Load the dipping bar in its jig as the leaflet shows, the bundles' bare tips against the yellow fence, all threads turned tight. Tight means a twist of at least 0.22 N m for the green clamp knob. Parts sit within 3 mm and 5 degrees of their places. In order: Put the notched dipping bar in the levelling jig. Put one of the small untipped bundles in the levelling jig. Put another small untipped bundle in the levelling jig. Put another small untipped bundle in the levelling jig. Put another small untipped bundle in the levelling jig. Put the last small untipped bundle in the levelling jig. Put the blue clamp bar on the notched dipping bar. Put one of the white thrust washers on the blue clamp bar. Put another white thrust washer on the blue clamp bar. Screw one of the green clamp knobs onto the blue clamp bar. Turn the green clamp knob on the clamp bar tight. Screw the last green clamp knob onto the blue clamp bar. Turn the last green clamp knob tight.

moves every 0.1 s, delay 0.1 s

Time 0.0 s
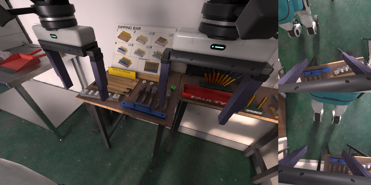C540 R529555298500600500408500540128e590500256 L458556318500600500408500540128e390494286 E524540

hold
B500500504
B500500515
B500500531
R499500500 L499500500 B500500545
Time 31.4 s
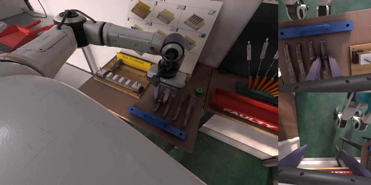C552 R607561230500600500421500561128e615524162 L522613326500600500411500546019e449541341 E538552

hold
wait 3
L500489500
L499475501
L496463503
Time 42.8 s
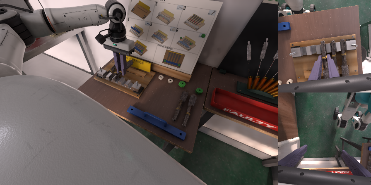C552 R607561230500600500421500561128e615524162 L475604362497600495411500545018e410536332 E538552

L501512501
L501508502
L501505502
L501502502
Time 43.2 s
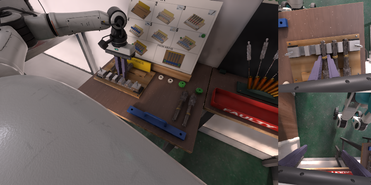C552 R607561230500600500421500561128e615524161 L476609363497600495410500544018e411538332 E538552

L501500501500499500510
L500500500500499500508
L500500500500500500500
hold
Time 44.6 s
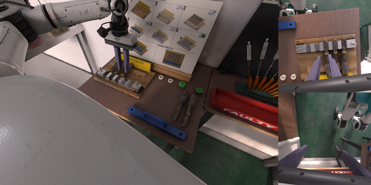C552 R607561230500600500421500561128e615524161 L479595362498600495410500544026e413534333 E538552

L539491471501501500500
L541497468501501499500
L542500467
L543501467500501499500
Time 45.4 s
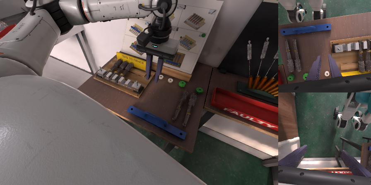C552 R607560230500600500421500561128e615523162 L514589336498600498411499546026e441530341 E538552

L543502467
L541505468500501499500
L536514473500501499500
L529523479501501498500
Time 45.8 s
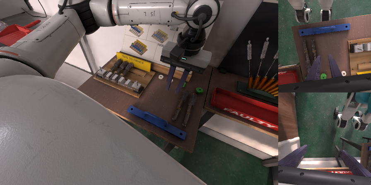C552 R607560230500600500421500561128e615523162 L533590322499600499412499547029e461530340 E538552

L517526487
L507523494
L502514499
hold
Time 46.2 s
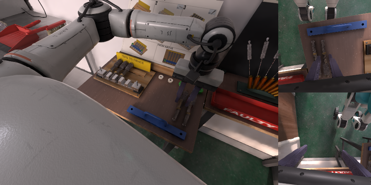C552 R607560230500600500421500561128e615523162 L541600315500600500412500548029e470534338 E538552

L500500500
hold
L500501500
L500507500
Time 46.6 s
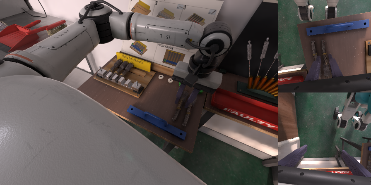C552 R607560230500600500421500561128e615523162 L542602315500600500412500548029e470535338 E538552

L500513500500501500500
L500518500
L499520500
L500517500
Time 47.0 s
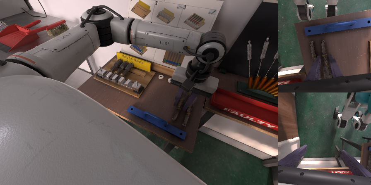C552 R607560230500600500421500561128e615523162 L541608315500600500413500549029e470538338 E538552

L500512500
L500507500
hold
hold
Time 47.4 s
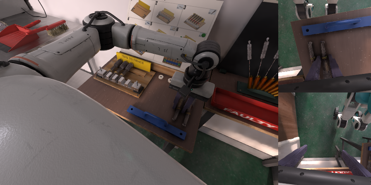C552 R607560230500600500421500561128e615523162 L541612315500600500413500549029e470541338 E538552

L500500500500500500471
hold
hold
hold
hold
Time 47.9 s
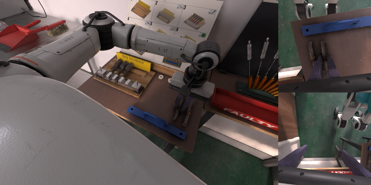C552 R607560230500600500421500561128e615523162 L541612315500600500413500549018e470541338 E538552

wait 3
L500488500
L499474500
L496462503
L489458506499500501500
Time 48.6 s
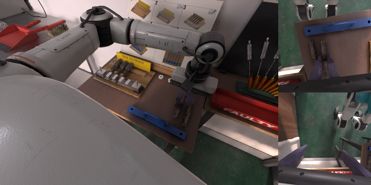C552 R607560230500600500421500561128e615523162 L541605316500600500413500549018e469538338 E538552

L477465513
L466478521499499501500e464488507
L459490526499499501500e458495506
L455498528499500502500e452499504
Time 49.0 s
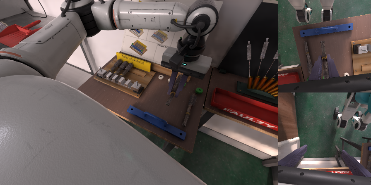C552 R607560230500600500421500561128e615524162 L530592323500600499412501548018e459532341 E538552

L453501529499500502500
L453500529499500501500
L454500528499500501500
L454500529499499502500
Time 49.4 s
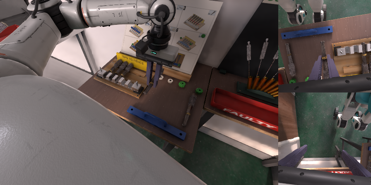C552 R607561230500600500421500561128e614524161 L509593335499600497412501548018e438532341 E538552

L453500529499499502500
L454500529499500501500
L459500530
L468501530500500501500
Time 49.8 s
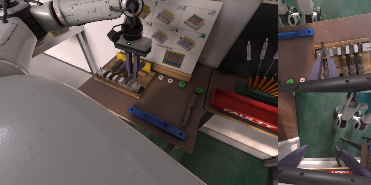C552 R607561230500600500421500561128e615524161 L489593348498600495412500548018e419534336 E538552

L484507525
L499514518
L504521510
L502522504e501503501
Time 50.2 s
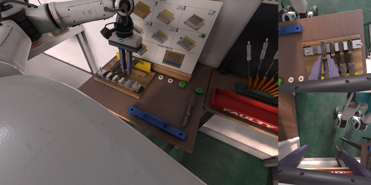C552 R607561230500600500421500561128e614524161 L484597357497600495412500548018e415535334 E538552

L500514501e499500500
L500504500
hold
hold
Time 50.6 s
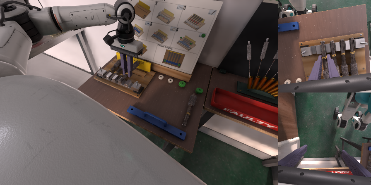C552 R607560230500600500421500561128e614523162 L484602358497600495412500548018e415535334 E538552

L501507500499497500500
L502513500499495500500
L501515500500496500500
L500513501
